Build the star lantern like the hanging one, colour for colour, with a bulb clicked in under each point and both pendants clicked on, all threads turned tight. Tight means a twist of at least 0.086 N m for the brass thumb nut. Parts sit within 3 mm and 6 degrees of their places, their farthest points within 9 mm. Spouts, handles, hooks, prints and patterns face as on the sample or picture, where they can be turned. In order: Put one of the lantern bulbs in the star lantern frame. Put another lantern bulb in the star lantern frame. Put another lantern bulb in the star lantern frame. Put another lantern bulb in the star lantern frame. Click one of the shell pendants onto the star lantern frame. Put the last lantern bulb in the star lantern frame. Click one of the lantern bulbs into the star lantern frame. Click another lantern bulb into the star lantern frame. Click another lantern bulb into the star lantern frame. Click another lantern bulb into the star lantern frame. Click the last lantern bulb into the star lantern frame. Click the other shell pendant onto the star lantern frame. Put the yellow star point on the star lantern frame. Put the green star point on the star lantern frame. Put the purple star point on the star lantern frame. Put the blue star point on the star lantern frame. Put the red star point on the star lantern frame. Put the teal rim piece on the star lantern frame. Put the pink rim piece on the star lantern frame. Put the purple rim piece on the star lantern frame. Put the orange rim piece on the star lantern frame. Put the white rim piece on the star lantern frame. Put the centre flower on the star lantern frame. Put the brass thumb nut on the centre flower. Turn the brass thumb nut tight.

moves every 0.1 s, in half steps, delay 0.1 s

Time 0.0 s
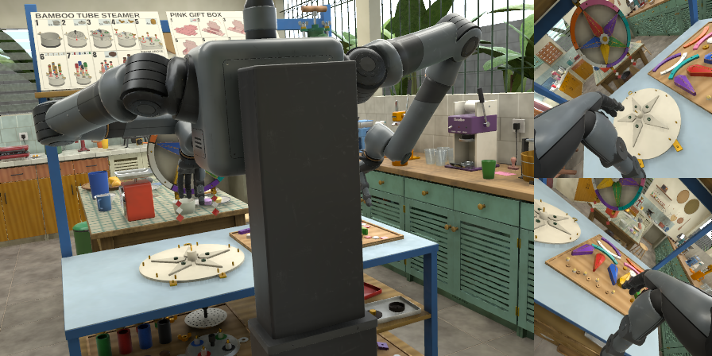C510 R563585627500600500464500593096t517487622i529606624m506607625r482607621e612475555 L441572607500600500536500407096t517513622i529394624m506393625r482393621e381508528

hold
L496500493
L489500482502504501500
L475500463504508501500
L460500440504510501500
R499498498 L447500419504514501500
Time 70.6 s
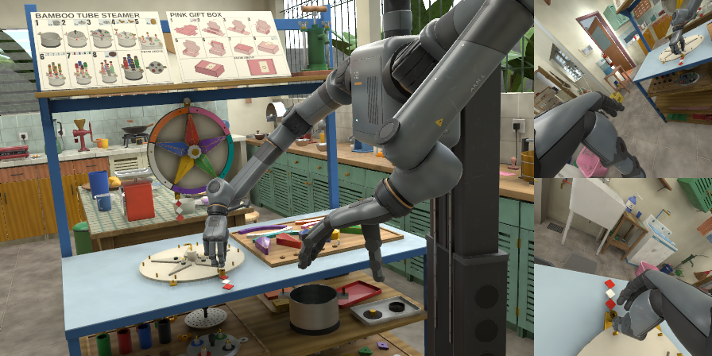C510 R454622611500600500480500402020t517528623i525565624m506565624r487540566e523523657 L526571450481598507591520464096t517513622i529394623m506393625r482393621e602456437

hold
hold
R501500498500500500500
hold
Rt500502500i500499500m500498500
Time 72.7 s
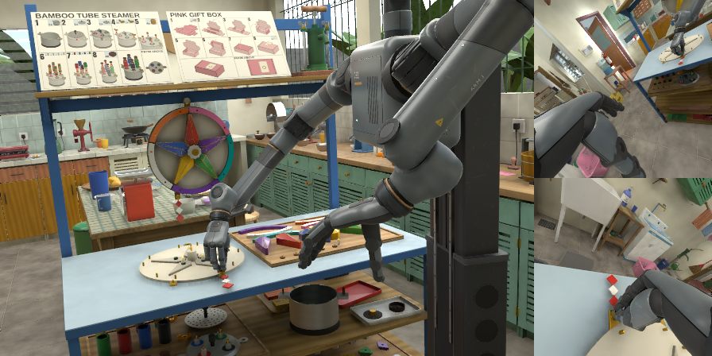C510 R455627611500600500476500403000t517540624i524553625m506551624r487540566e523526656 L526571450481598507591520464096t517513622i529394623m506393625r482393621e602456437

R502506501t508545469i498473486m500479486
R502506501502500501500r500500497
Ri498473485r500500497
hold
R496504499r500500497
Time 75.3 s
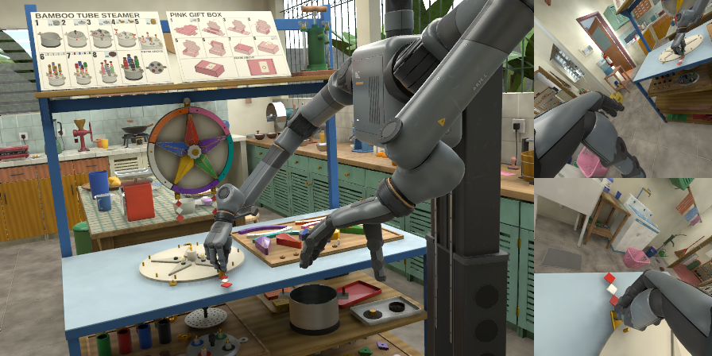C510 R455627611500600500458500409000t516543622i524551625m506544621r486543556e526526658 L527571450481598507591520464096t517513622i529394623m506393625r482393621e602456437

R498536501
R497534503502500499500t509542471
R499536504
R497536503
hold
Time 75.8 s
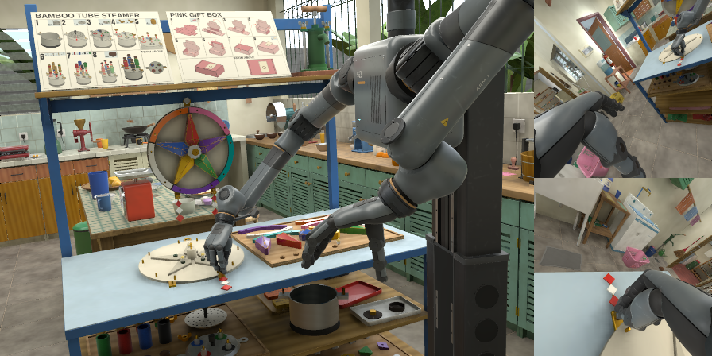C510 R455629611499600500457500409000t516543622i524551625m506544621r486543556e526527657 L527571450481598508591521464096t517513622i529394623m506393625r482393621e602456437

hold
R497528503
R497520503
R497512503
R497504503
R499498504
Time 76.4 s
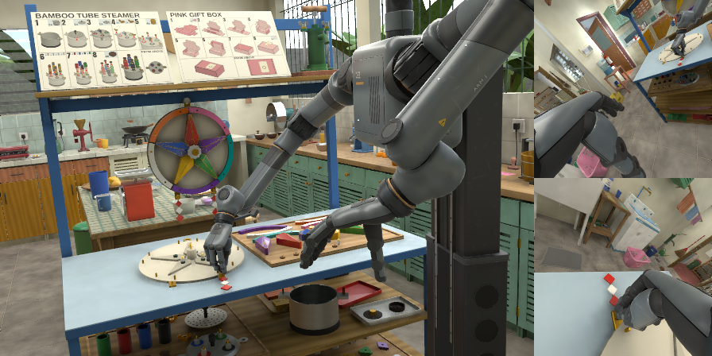C510 R455628611500600500458500409000t516543622i524551625m506544621r486543556e526526658 L526571450481598507591520464096t517513622i529394623m506393625r482393621e602456437

R499494502m500485489
R499478502
R498462499
R500464500
R502478501t506533481i499482490m500490493r500500501
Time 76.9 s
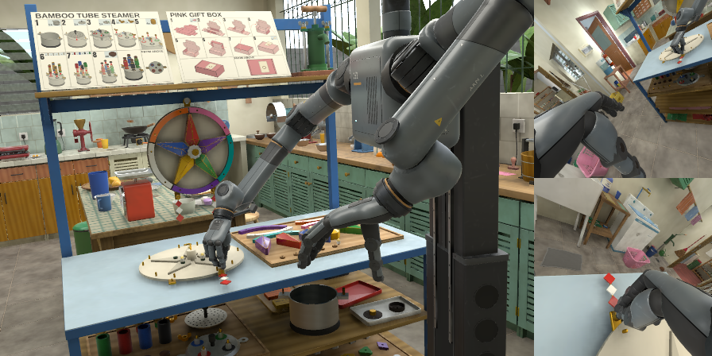C510 R455624611500600500458500409000t516544622i524550624m506544621r486543556e526522660 L526571450482598507591520464096t517513622i529394623m506393625r482393621e602456438

R500490500
Rt507534480i498481490m500489493
Rt508540473i498476487m500485490
Rt509542471i498475486m500484489
Rt508540472i498476486
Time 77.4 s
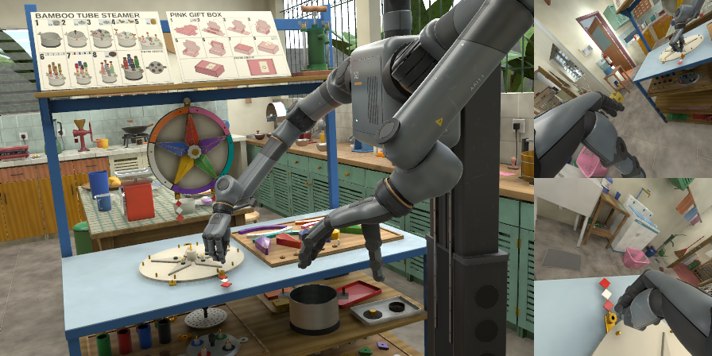C510 R455621611500600501458501409000t516544622i524551624m506545621r486543557e526520661 L526571450481598507591520464096t517513622i529394623m506393625r482393621e602456437

Rt507537475i498479488m500486490r500501499
Rt506532480i499482490m500489493r500501498
Rt504526485i499486493m500492495
R500496500t503523486i499488494m500494496
R502482501t501509493i500498498m500504500r500498503
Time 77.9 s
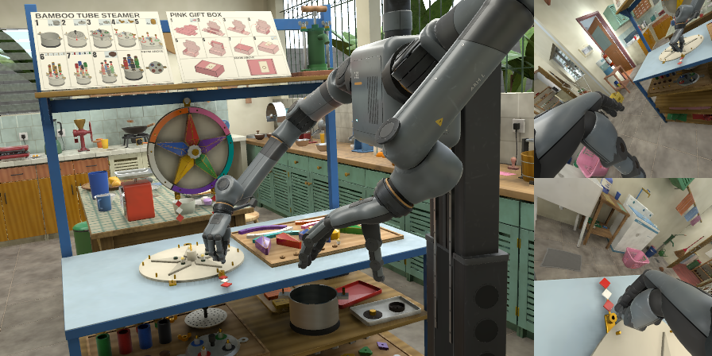C510 R455621611500600501458501409000t516544622i524551624m506546621r486544555e526520661 L526571450481598507591520464096t517513622i529394623m506393625r482393621e602456437

R508468507500498500500t500490499i501512501m500516503r500497507
R527458514500492500500t500481501i502518502m500521505r500497510
R550460528500484500500t499480503i501515502r500499508
R573476543500476500500t500487502i501508501m500509502r500500505
R589492552498472499500t500496501i500501499
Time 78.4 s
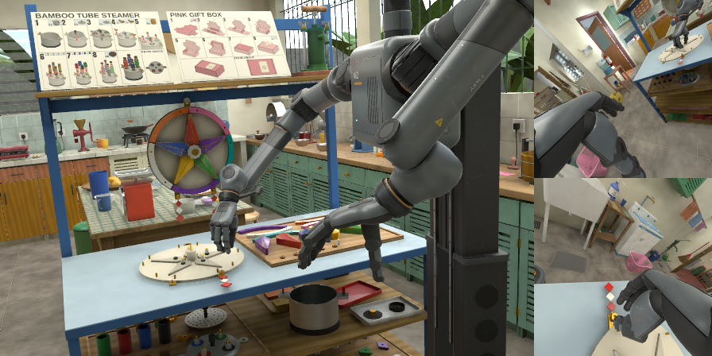C510 R463612616500600501466501406023t516528622i525568626m506566626r487540565e530512667 L526571450481598507591520464096t517513622i529394623m506393625r482393621e602456437

R596500556498470499500i500499499m500500499
R596500556500470500500t500501501i500499499
R596500556501468498500i500499500m500499500
R597502554501468498500t500501501m500499500
R597502554501470498500t500501500i500499500
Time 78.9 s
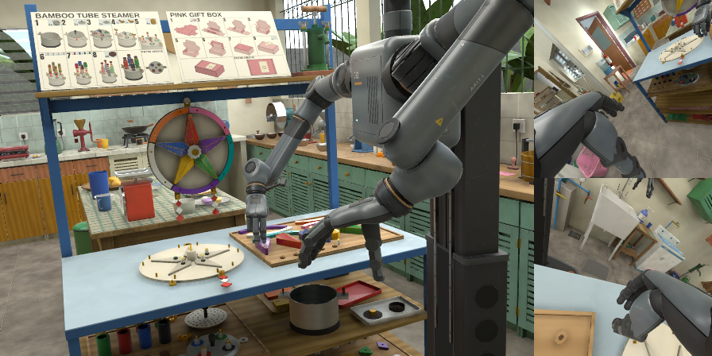C510 R489611631499600501494501400024t516526623i525567625m506567625r487541567e544503674 L526571450481598507591520464096t517513622i529394623m506393625r482393621e602456437

R596500556501470498500
R596500556500470500500t500501500
R596500556500470500500i500499499m500499499
R598500556501468498500
R596500556501468498500i500499500
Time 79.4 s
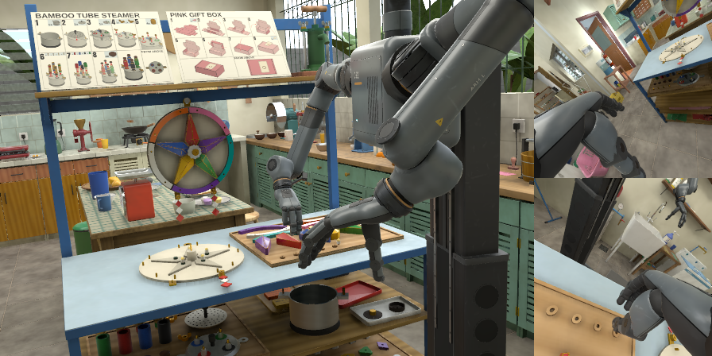C510 R515611646499600501522501402022t516527623i525566625m506566625r487541567e552492676 L526571450481598507591520464096t517513622i529394623m506393625r482393621e602456437

R596500556501470498500t500501500
R596500556500470500500
R595500553500470500500
R590506550501472498500
R573520543501476498500
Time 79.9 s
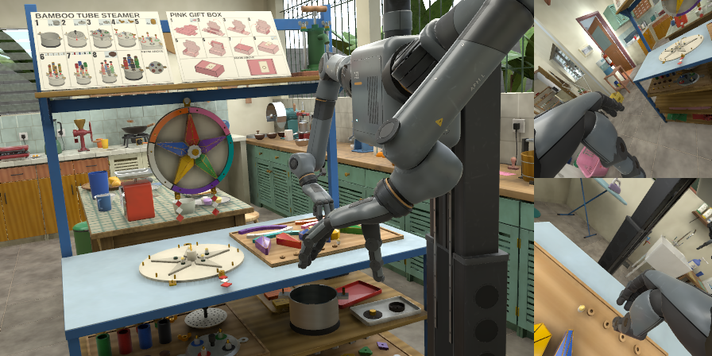C510 R541611661499600500549501413020t516528623i525565625m506565624r487541567e556483676 L526571450481598507591520464096t517513622i529394623m506393625r482393621e602456437

R555538533501482498500
R532556520500490500500
R514558508500494500500
R504544501
R500524500
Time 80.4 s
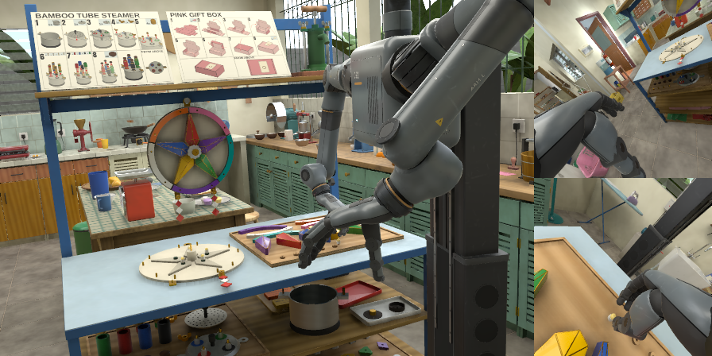C510 R552624667500600499559500419020t516528623i525565625m506565624r487541567e559492677 L526571450481598507591520464096t517513622i529394623m506393625r482393621e602456437

R500510500
hold
hold
hold
hold
R498510501
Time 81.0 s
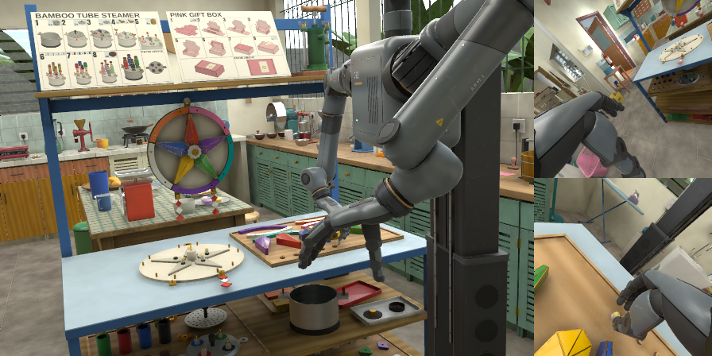C510 R552626667500600500559500419020t516528623i525565625m506565624r487541567e559495677 L526571450481598507591520464096t517513622i529394623m506393625r482393621e602456437

R498518501
R500522500
R500520500
R500512500
hold
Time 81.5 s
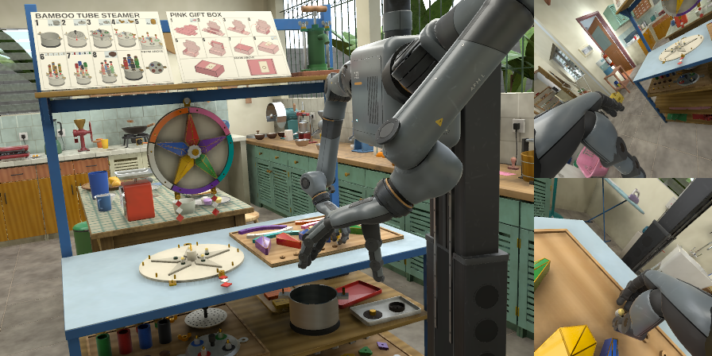C510 R551630667500600500559500419020t516528623i525565625m506565624r487541567e559500677 L526571450481598507591520464096t517513622i529394623m506393625r482393621e602456437

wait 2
Rt500504501i499494500m500496501
hold
Rt500504500i499494500m500495500
Rt500506500i499494500m500494500
Rt500506500i499494500m500494500
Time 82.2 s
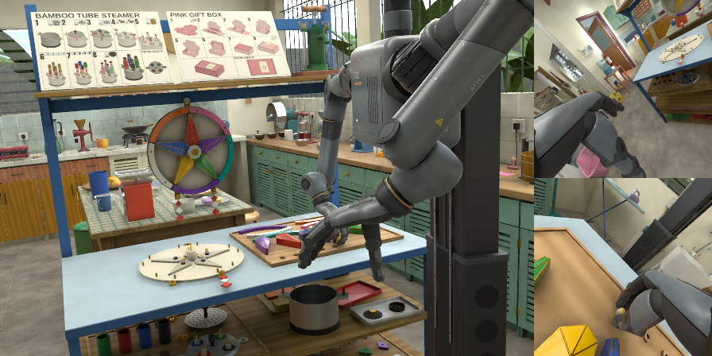C510 R551630667500600500559500419012t516532624i525560625m506561625r487541567e559500677 L526571450481598507591520464096t517513622i529394623m506393625r482393621e602456437

Ri499493500m500494500
Rt501500499i500498499m500494499
Rt501506498i500496498m500497498
Rt502512496i500494497m500497497r500500498
Rt502518495i499492497m500496497r500500497
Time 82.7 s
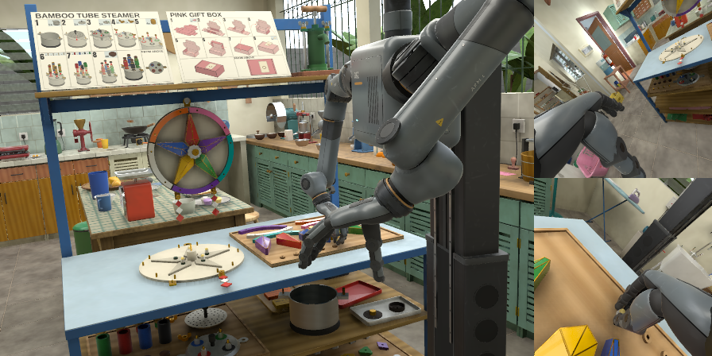C510 R552630667500600500559500419006t516533624i524555625m506555625r487541567e559500677 L526571450481598507591520464096t517513622i529394623m506393625r482393621e602456437

Rt501513496i499494498m500496498
Rt501512497r500500497
Ri499493498r500500497
hold
Rr500500497
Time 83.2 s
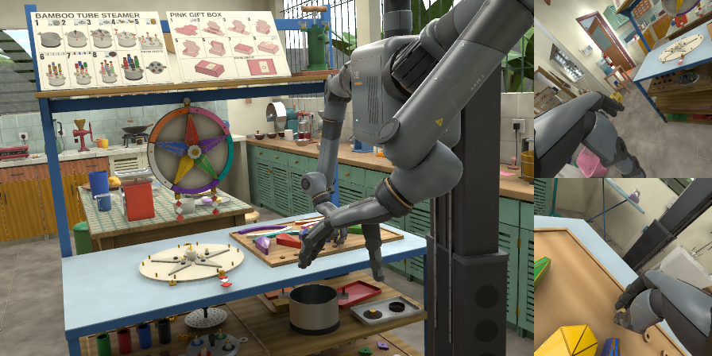C510 R551630667500600500559500419004t516536624i524556625m506556624r487541562e559500677 L526571450481598507591520464096t517513622i529394623m506393625r482393621e602456437

hold
R500492500
R500478500r500501497
R500458500
R499436498500502500500
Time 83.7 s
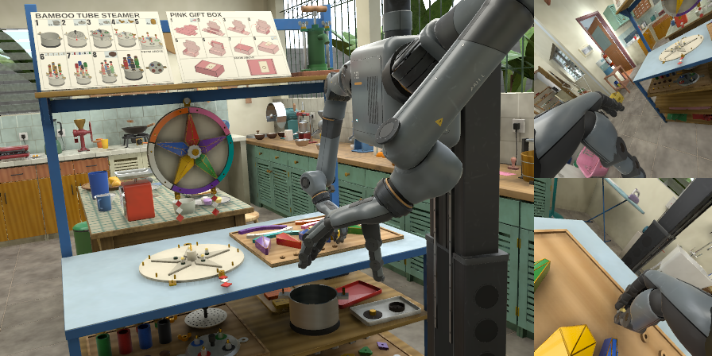C510 R551628667500600500559500419004t516536624i524556625m506557625r487541559e559498677 L526571450481598507591520464096t517513622i529394623m506393625r482393621e602456437

R492426500500506500500
R480430498500512500500t502512496i499492497r500501499
R462450495500520500500t502513496m500494498
R448476493498528499500t502515495i499491496
R437494494498534499500t502513496i499492497 L499500502
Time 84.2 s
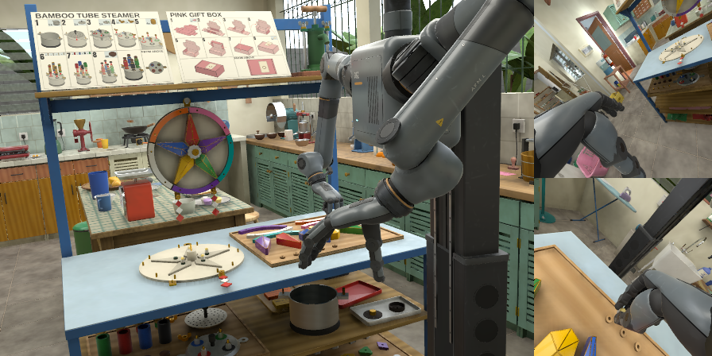C510 R547611667500600501551501414004t516536624i524555625m506557625r486542556e556481675 L526571450481598507591520464096t517513622i529394623m506393625r482393621e602456437

R433500493500538500500t502511497i499493498m500495498
R433500493499538502500
R435500493499538502500
R434500491500538500500
R433500493500536500500
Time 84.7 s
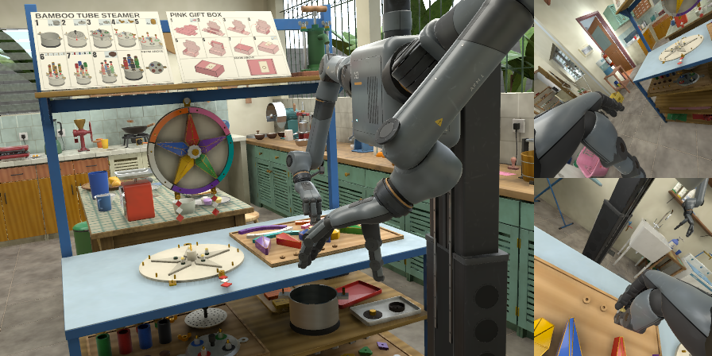C510 R529610665500600500519500402004t516536624i524555626m506556625r486543556e556484676 L526571450481598507591520464096t517513622i529394623m506393625r482393621e602456437

R433502493500536500500
R433500493499536502500
R433500493501538502500
R436500491502538501500
R434500491500536500500
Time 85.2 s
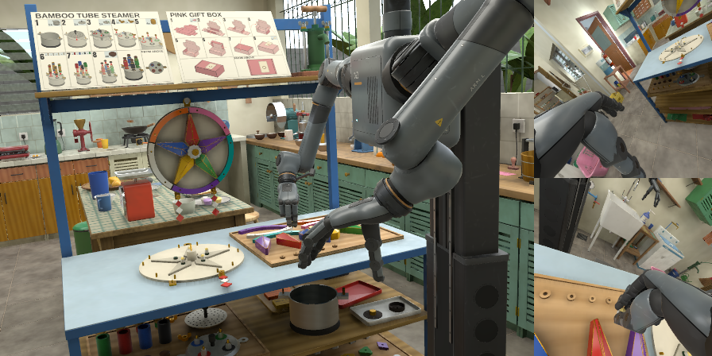C510 R511610662500600500484500401004t516535624i524555626m506556625r486543556e555488676 L526571450481598507591520464096t517513622i529394623m506393625r482393621e602456437

R434500491499536502500
R434500491499538502500
R433500493500538500500t502513496i499492497
R433500493500536500500t502514495m500494497
R433500493502536501500t503516495i499491496e485510495
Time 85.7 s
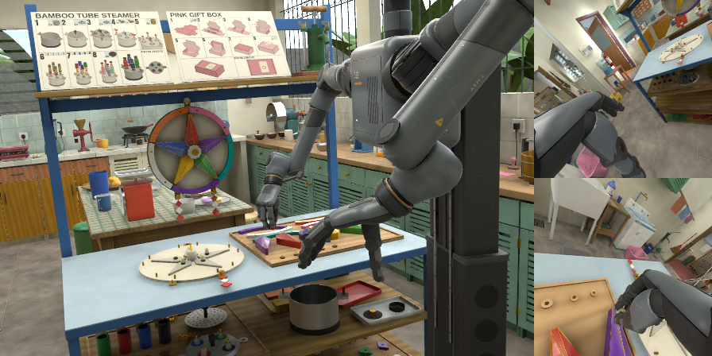C510 R493610660500600500451500413004t516536624i524555626m506556625r486543556e554493676 L526571450481598507591520464096t517513622i529394623m506393625r482393621e602456437

R434500491501536502500
R434498491501538502500
R436500491500538500500t502515495
R436500491500536500500
R433500493500536500500
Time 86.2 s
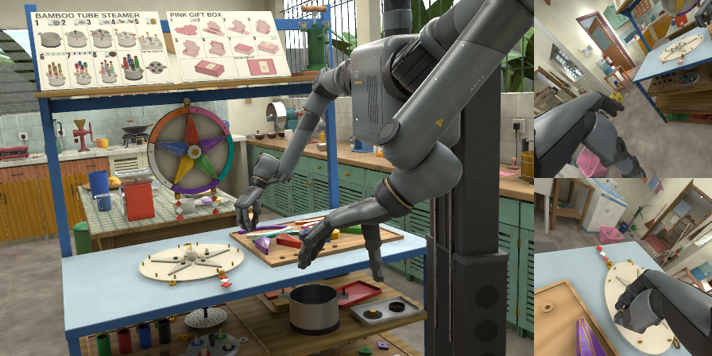C510 R475610658500600500424500435003t516536624i524555625m506556625r486543556e550497675 L526571450481598507591520464096t517513622i529394623m506393625r482393621e602456437

R433500493501538502500
R433500493501538502500
R434498491500536500500
R431498492500536500500
R433500493502536501500
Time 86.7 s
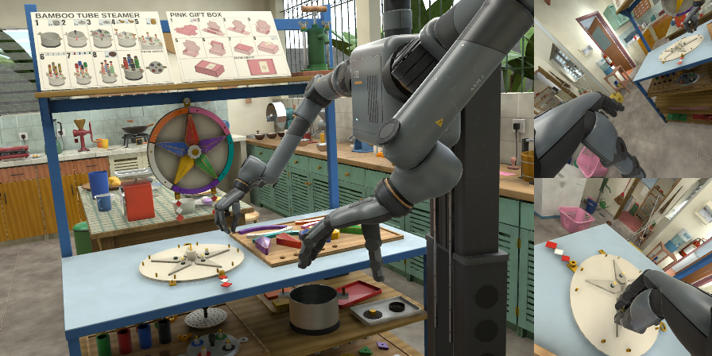C510 R456610655500600499406500465003t516536624i524555625m506556625r486543556e542502673 L526571450481598507591520464096t517513622i529394623m506393625r482393621e602456437

R436502491502538501500
R434498491502538501500
R434498491500536500500
R433500493500536500500
R436500491502538501500
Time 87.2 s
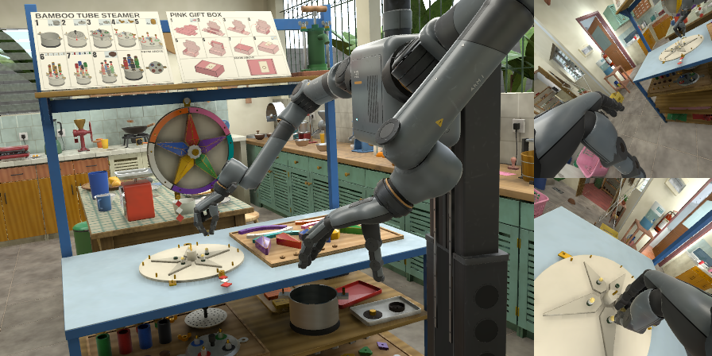C510 R438610653500600499400500500003t516536624i524555625m506556625r486543556e530506668 L526571450481598507591520464096t517513622i529394623m506393625r482393621e602456437

R434500491502538501500
R434500491502536501500
R434500491502536501500e451528456
R437506494501534502500e452530450
R445520494501530502500
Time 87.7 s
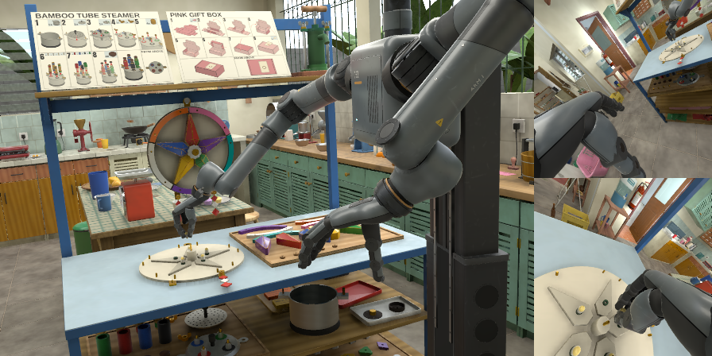C510 R420611651501600500406501534003t516536624i524555625m506556625r486543556e518513658 L526571450481598507591520464096t517513622i529394623m506393625r482393621e602456437

R464538495502522501500
R480554496502512501500
R492552500
R498538501500502500500
R501520502t502513496i499492498
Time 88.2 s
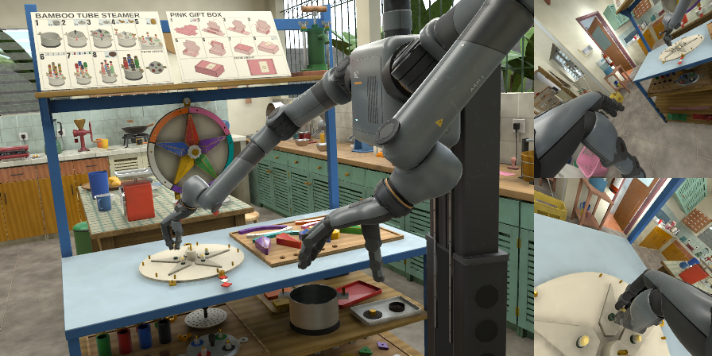C510 R411621649500600500413500550003t516536624i524555625m506556625r486543556e509525643 L526571450481598507591520464096t517513622i529394623m506393625r482393621e602456437

R502508501t502511497i499493498m500496498
hold
hold
R498504499501500502500
R498508499503500505500
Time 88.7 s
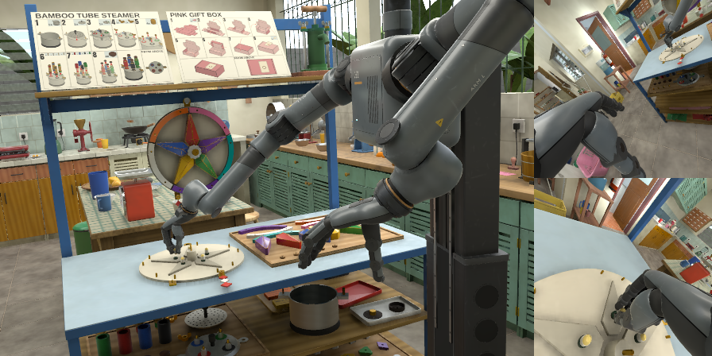C510 R411623650500600500414500551004t516536624i524555626m506557625r486543556e509527641 L526571450481598507591520464096t517513622i529394623m506393625r482393621e602456437

R499512498503500505500
R500514500503500505500
R500514500
R500512500
hold
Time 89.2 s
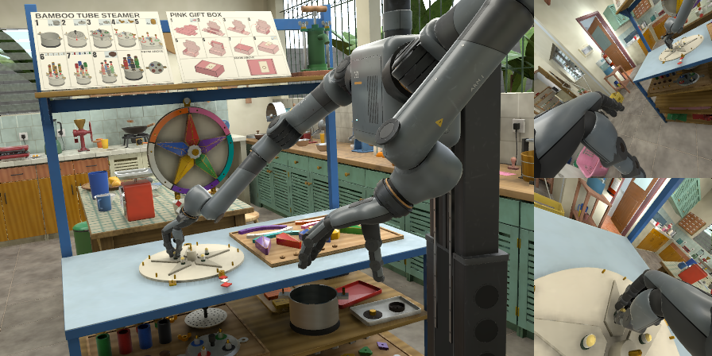C510 R410627650496600502414496551004t516536624i524555626m506556625r486543556e510530638 L526571450481598507591520464096t517513622i529394623m506393625r482393621e602456437

hold
Rt503514496i499492497m500495498
Rt502512496i499493497
Rt502510497i500494498m500496499
Rt500503499i500498499m500499499
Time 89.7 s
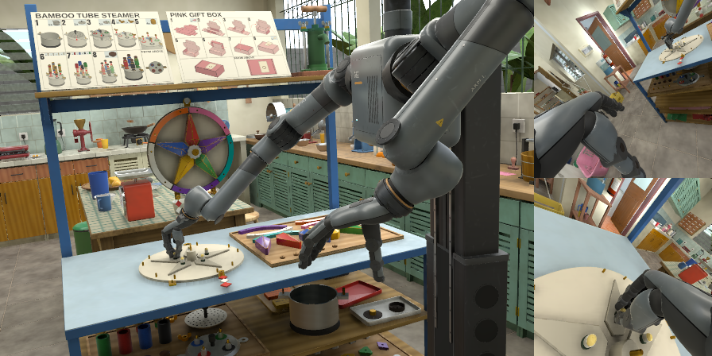C510 R410627650496600502414496551004t516536624i524555625m506556625r486543556e510531638 L526571450481598507591520464096t517513622i529394623m506393625r482393621e602456437

Rt500499500i500501500m500501500
Rt500498500i500501500
Rt500498500i500502500m500502500
Rt500498500i500502500m500503500
Rt500495500i501507500m500506500r500499502
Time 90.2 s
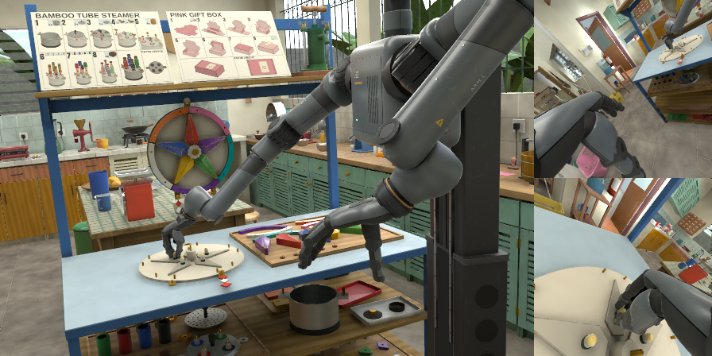C510 R410627650496600502414496550008t516533624i524557625m506558625r486543556e510531638 L526571450481598507591520464096t517513622i529394623m506393625r482393621e602456437

Rt501496500r500499505
Rt501498500m500503500r500498507
Ri500501499r500498506
Rt500501499r500499505
Rm500499499r500500504
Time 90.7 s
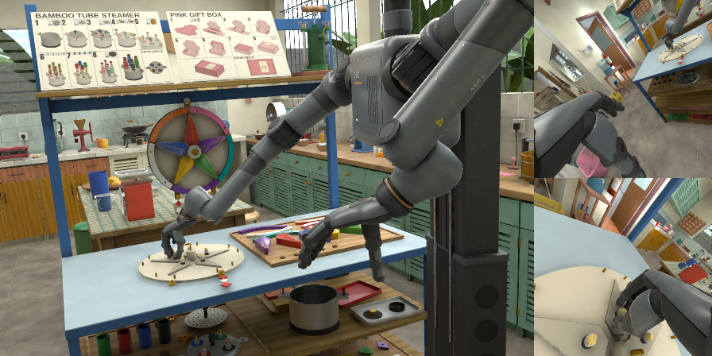C510 R410627650496600502414496550017t517530624i525564625m506563625r487540563e510531638 L526571450481598507591520464096t517513622i529394623m506393625r482393621e602456437

R500496500
R500490500
R500480500
R500462500
R500448500e504456543
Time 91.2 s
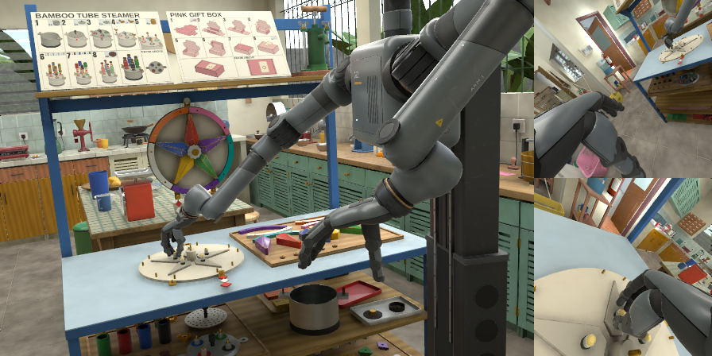C510 R410625650496600502414496550016t517530623i525563624m506562624r487540567e510529640 L526571450481598507591520464096t517513622i529394623m506393625r482393621e602456437

R500446500
R502454501
R500466500
R500480500
R500492500
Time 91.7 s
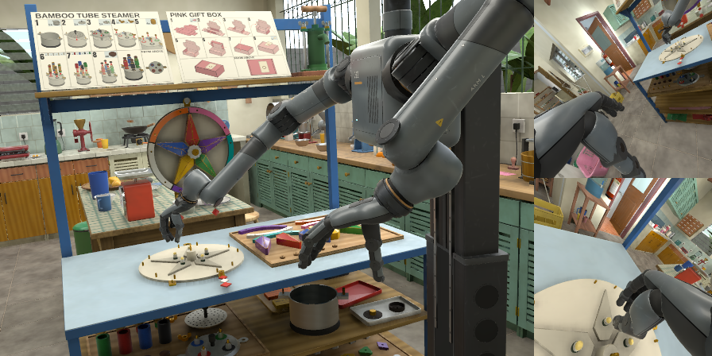C510 R410613650496600502414496551016t517530623i525563624m506562624r487540567e511520649 L526571450481598507591520464096t517513622i529394623m506393625r482393621e602456437

hold
hold
B500500502
B500500511
B500500527
R499498498 L502500499 B500500546
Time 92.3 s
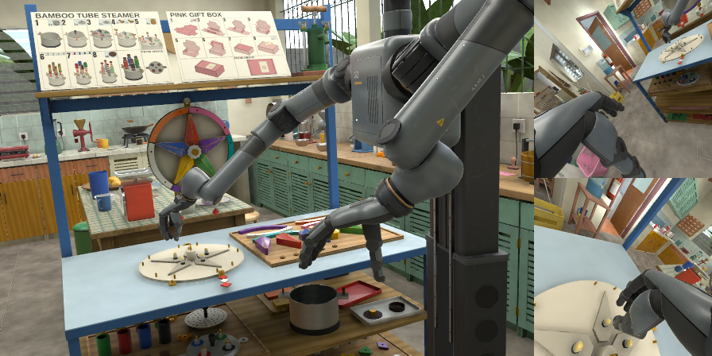C510 R410612648496600502413496550016t516530623i525563624m506562624r487540567e511519649 L527571450481598507592520465096t517513622i529394623m506393625r482393621e603456437

R498498493 B500500559
L504502495 B500500564
B500500561
B500500552
L499498504 B500500536
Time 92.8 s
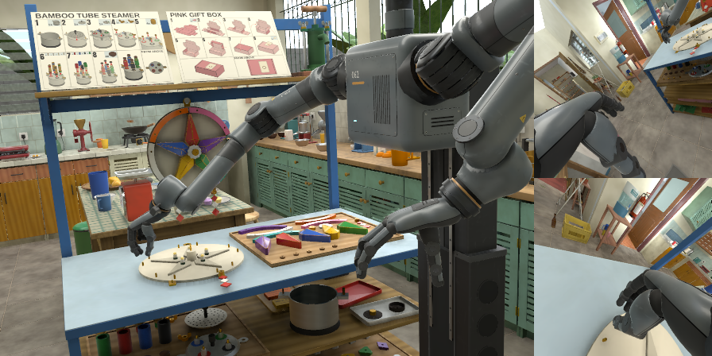C510 R393611608496600501405496531016t516530623i525563624m506562624r487540567e492519631 L549572438480598503597520485096t517513622i529394623m506393625r482393621e626456443

R500502506 B500500518
L497498503
R500500506
L498500501
R500500500
